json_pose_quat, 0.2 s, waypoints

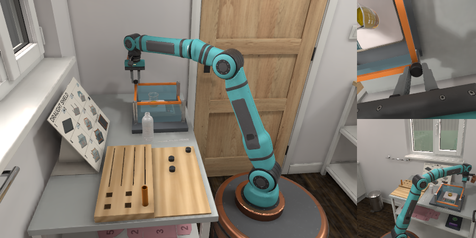R 860 -174 960, 0 0 -100, 90 43 0, 24. Base. Camera 154 1159 1572, 27 -82 -50, -95 -33 2
{"arm": {"position": [0.860, -0.174, 0.960], "rotation": [0.002, 0.535, 0.845, 0.001], "gripper": 0.024}, "base": [0.000, 0.000, 0.000]}

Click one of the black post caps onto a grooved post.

{"arm": {"position": [0.861, -0.174, 0.959], "rotation": [-0.001, 0.535, 0.845, 0.000], "gripper": 0.000}}
